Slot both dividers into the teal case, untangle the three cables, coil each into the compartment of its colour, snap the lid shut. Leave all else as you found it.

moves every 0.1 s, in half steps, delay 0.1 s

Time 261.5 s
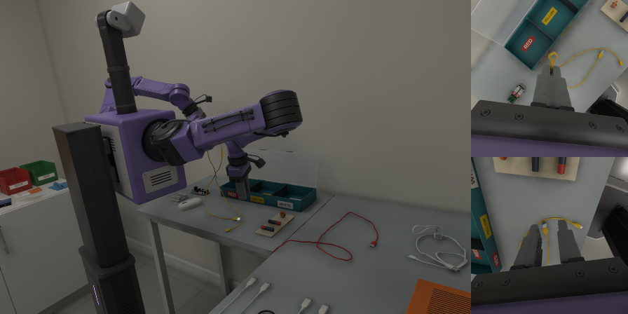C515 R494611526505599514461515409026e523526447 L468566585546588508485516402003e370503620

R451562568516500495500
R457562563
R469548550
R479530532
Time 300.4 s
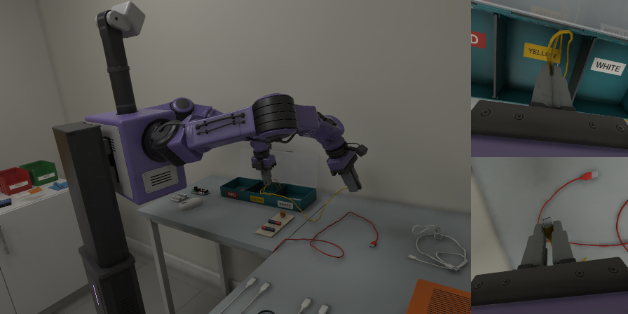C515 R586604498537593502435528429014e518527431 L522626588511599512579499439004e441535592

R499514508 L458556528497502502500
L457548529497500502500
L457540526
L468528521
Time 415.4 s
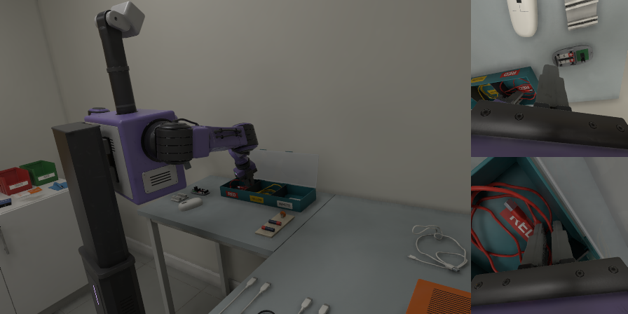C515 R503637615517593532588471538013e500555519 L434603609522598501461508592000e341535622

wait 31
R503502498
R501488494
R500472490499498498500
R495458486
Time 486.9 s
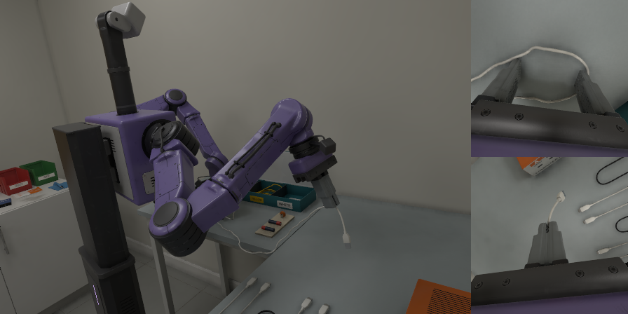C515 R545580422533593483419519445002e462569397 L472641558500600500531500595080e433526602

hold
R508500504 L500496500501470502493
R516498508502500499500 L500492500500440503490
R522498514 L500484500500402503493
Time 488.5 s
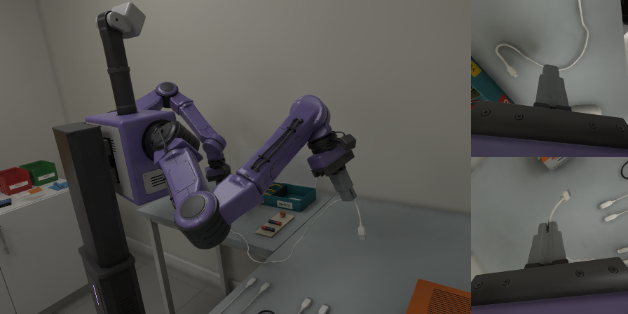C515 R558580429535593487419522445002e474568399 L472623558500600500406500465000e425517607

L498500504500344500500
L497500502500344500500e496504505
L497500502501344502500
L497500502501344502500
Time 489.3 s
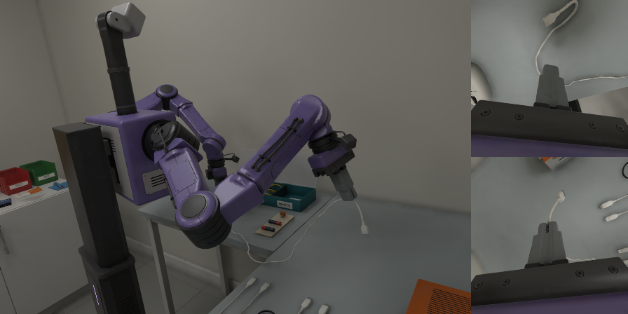C515 R558580429535593487419522445002e475568399 L471623559499600500544500410000e424520610

L500500503500344500500
L497500502500344500500e494510509
L497500502500344500500
L497500502500344500500
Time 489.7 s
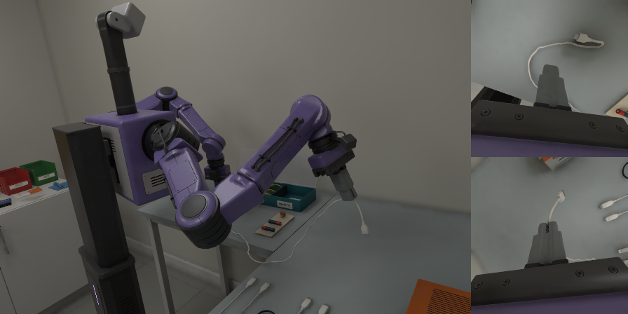C515 R558580429535593487419522445002e475568399 L471623560500600500596500472000e423522611

L498500504500352500500
L500500503500390500500
hold
hold
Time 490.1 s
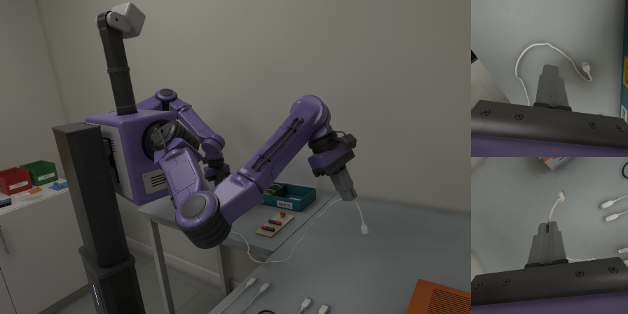C515 R558580429535593487419522445002e475568399 L470623560500600500591500542000e422524613

L500500500500490500500
hold
hold
hold
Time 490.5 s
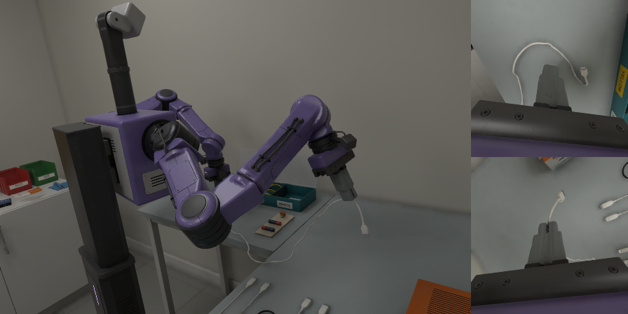C515 R558580429535593487419522445002e475568399 L471623560500600500587500549000e421525613

L515490507500486500536
L531482515500472500500
L548478522500460500500
L556480526500454500500
L560486528500452500500
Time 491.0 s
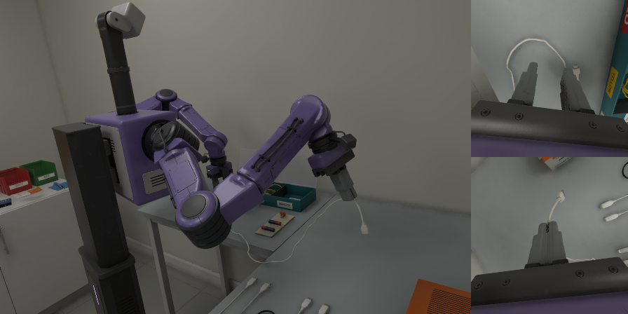C515 R558580429535593487419522445002e475568399 L474621562500600500581500558036e422525613

L559490527500456500500
L543494518500468500500
L525496511
hold
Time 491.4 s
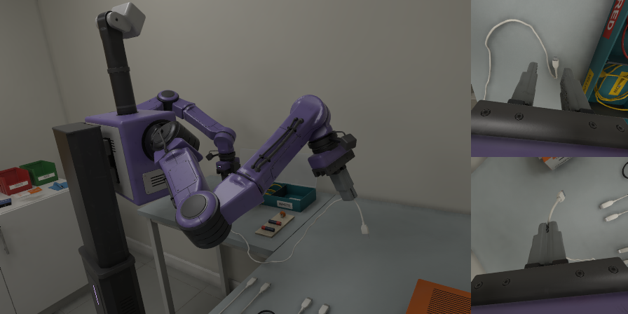C515 R558580429535593487419522445002e475568399 L483619566500600500565501576036e424526612

hold
hold
L500500500
hold
hold
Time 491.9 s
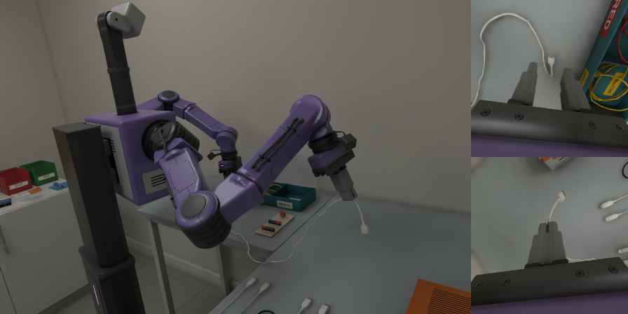C515 R558580429535593487419522445002e475568399 L484619566500600500563500578036e424526612

L488510479502502499540
L473520460502504499540
L460534438502504499536
L455546431500506500500e516544495
L466558446e512570503
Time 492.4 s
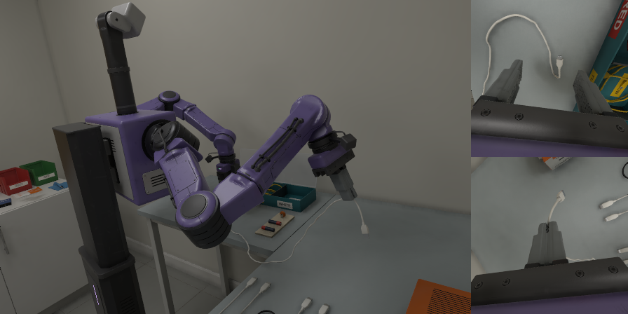C515 R558580429535593487419522445002e475568399 L481621562500600501564499577080e425527611

L479564468e506582508
L493562490e504568505
L501556504e502554503
L506546515e501534502
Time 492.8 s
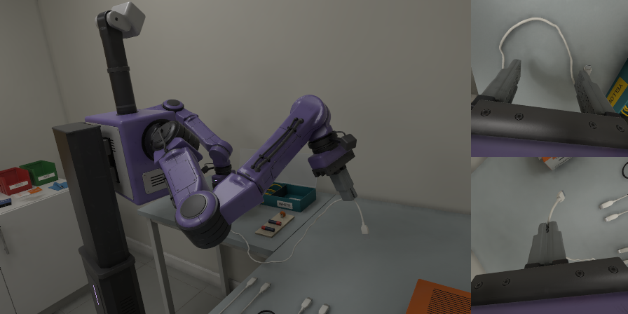C515 R558580429535593487419522445002e475568399 L477630555500600500565500576080e427538611

L509538519e500526500
L507536517
L505534511
L502526506
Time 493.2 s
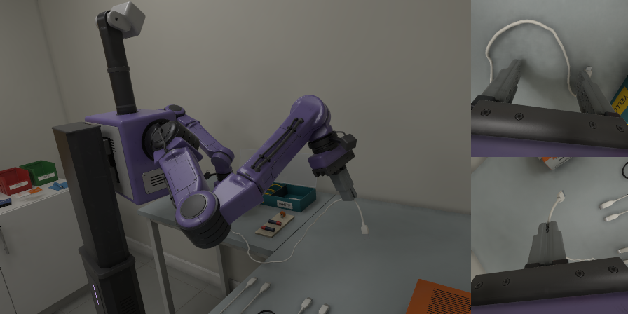C515 R558580429535593487419522445002e475568399 L478637558500600500565500576080e427542611

L501516502
hold
hold
hold
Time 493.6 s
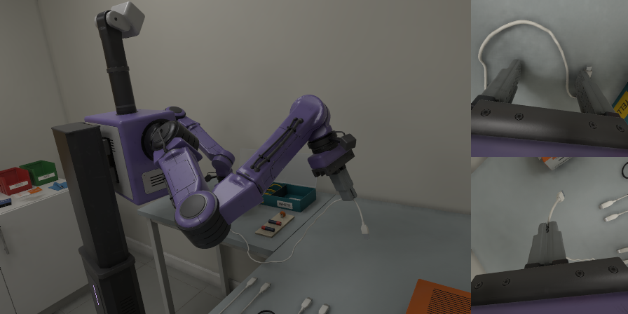C515 R558580429535593487419523445002e475568399 L479639558501600501565499576080e427544611

hold
L498504501498502501500
L496502498498506501500
L494502495498518501500
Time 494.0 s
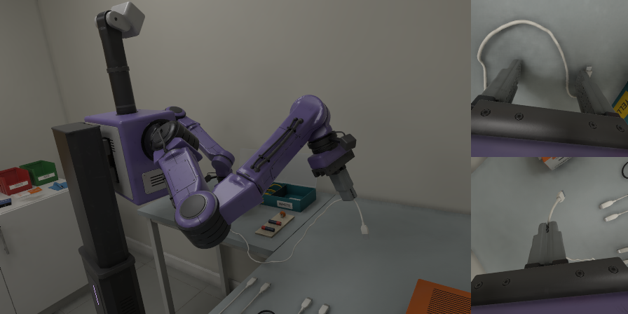C515 R558580429535593487419523445002e475568399 L479639558501600502565498576080e428544611

L491502491497530502500
L493504490497542502500
L497508492497546502500
L500506497498536501500
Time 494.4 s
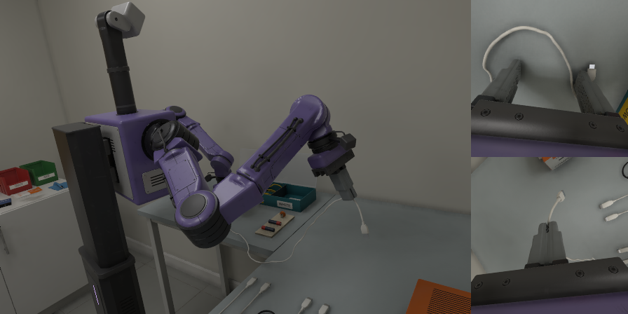C515 R558580429535593487419522445002e475568399 L477640557500600501576499565080e428543610

L500502500
hold
hold
hold
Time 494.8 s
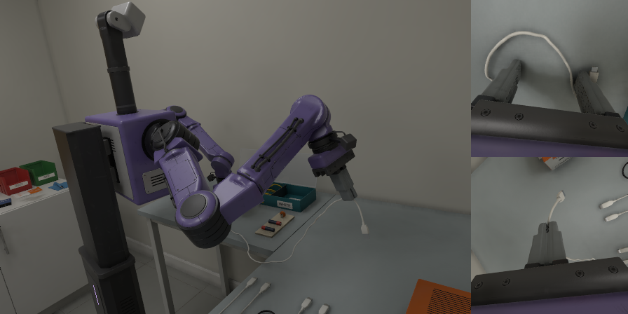C515 R558580429535593487419522445002e475568399 L478640557500600500584500555080e428543610

hold
hold
L496500501500544500500
L493500500500588500500
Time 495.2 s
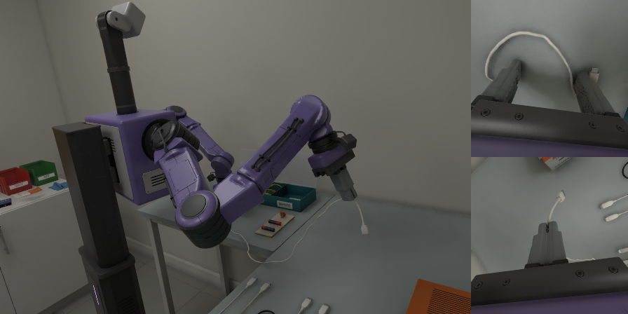C515 R558580429535593487419522445002e475568399 L478640557500600500584500554080e428543610

L491500501500624500500
L491500501500640500500
L491500501500646500500
L488500501500648500500
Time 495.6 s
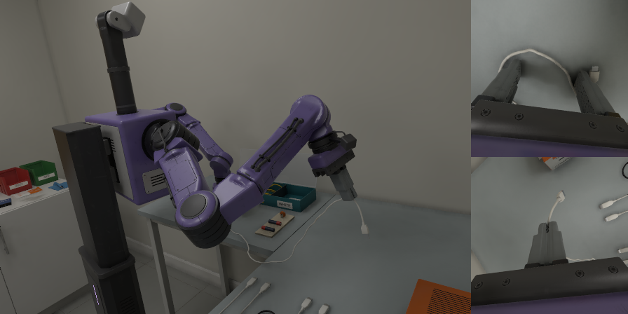C515 R558580429535593487419522445002e475568399 L476640557500600500600500495080e429540609

R495508504 L488500501500650500500
R490518510 L488500501500650500500e509468486
R485526513502500499500 L490500503501650502500e509470486
R483528515 L490500503501648502500e508472487
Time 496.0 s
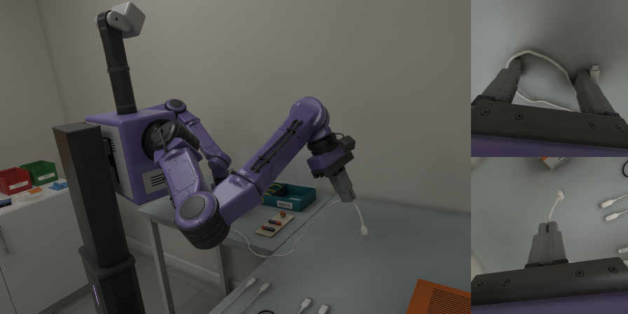C515 R557581430535593487419522445002e474568399 L475640557500600500566500425080e430536608

R483530515 L488498501500648500500e506474488
R483530515503498500500 L488500501500648500500
R483530515 L490500503500650500500
R483530515 L490500503500650500500
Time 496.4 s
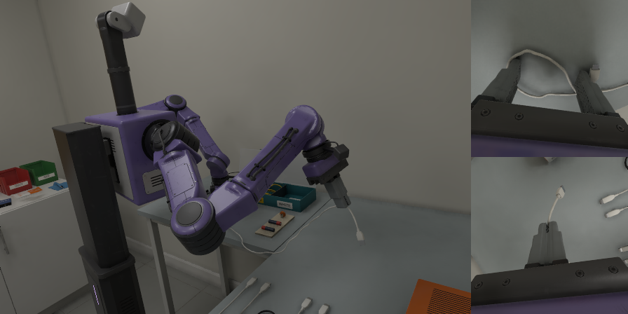C515 R555586432535593488420523445002e472571400 L473640557500600500493500400080e431532606

R483530515 L493500500500650500500
R483530515 L494500499500650500500
R483530515 L498500501501648502500
R482530516502500499500 L500500500501648502500
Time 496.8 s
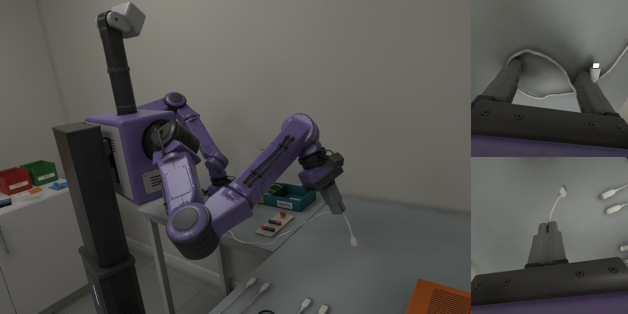C515 R552591435535593488420523445002e469574400 L472640558500600500423500436080e431529605

R482530516 L500500500500648500500
R485530516 L500500500500650500500
R483530515 L498500501500650500500
R483530515 L500500500500650500500
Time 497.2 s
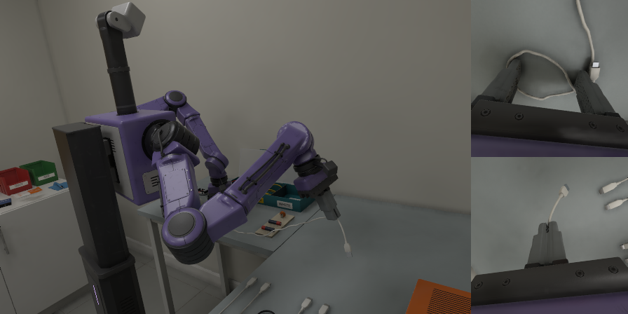C515 R550595437536593489420524445002e466577401 L472640558500600500400500510080e432527603

R483530515503500500500 L500500500501650502500
R482530516 L500500500501650502500e506488488
R483530515 L500500500501650502500
R483528515 L500500500500648500500
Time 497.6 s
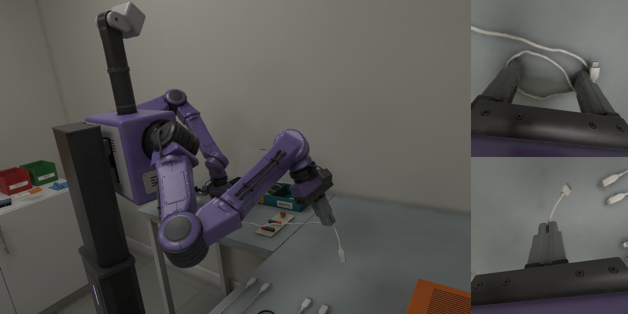C515 R547600439535593490420525445002e463579402 L472640558500600500438500578080e433526602

R488520511 L501500502500648500500
L500500503500642500500
L498500501500606500500
hold
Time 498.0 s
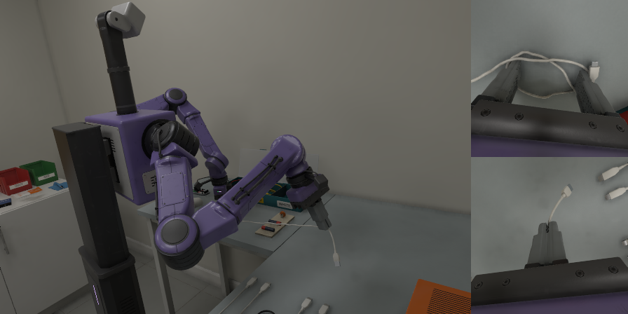C515 R545603441535593490420525445002e460581403 L472640558501600500510500599080e433525601

L498500501
L498500501501510502500
hold
hold
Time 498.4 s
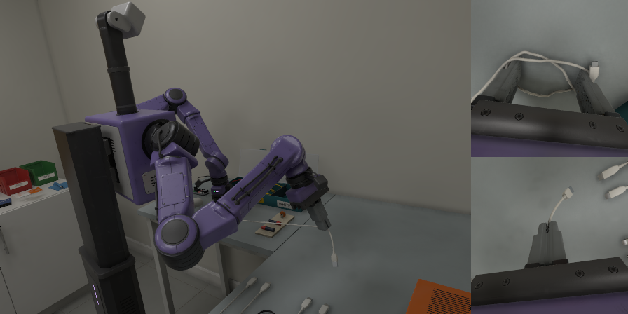C515 R545604441535593491420525445002e460581403 L472640557500600500528500596080e433524601

hold
R497514502500500500500e493492493 L497500502500480500490
R491530509501500502500e489488491 L497500502500460500490
R485544516502500503500e485484489 L498498501500440500490e500496497
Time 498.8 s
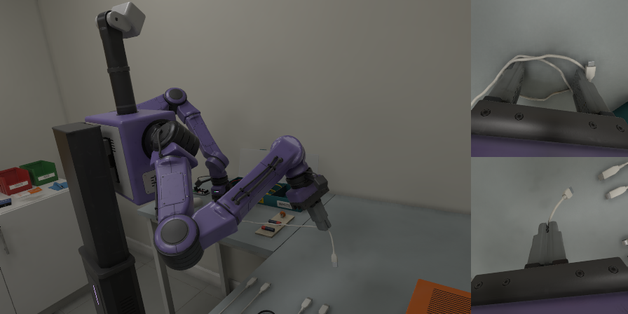C515 R545604441535593491420525445002e460581403 L472640557500600500524500597070e433524601

R481550519504500505500e485482489 L500494500500430500490
R480550520505498506500e486482488 L500484500500422500490
R480552520505498506500e491480487 L500470500500414500490
R481552519505500506500e493480487 L500446500500408500494
